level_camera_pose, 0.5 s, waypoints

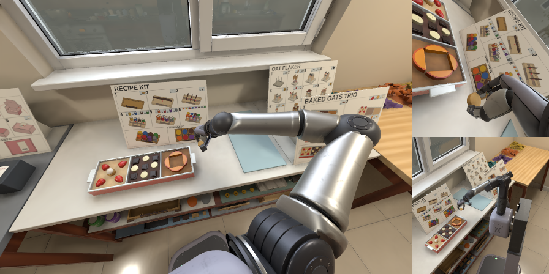R -21 469 373, 1 100 1, -68 0 73, 15, tips 13 20 104, 13 58 105, 6 38 54, -9 35 48. Base. Head -26 49. Camera 568, 0 76 65, 100 0 0
R495617343501600501432500573015t500500500i500500500m500500500r500500500 B500500500 E500500

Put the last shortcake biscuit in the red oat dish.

R469621330500600500418500558000t500507498i501493499
